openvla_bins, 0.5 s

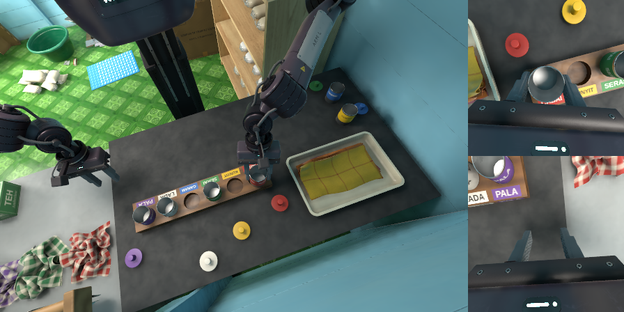R -394 74 646, 14 58 80, -96 27 -3, 47. L 72 58 628, 7 71 70, -100 2 8, 51. Base. Camera 693, -8 -42 -91

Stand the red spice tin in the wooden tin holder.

128 128 128 128 128 128 108 125 124 138 129 129 131 96 128 128 128
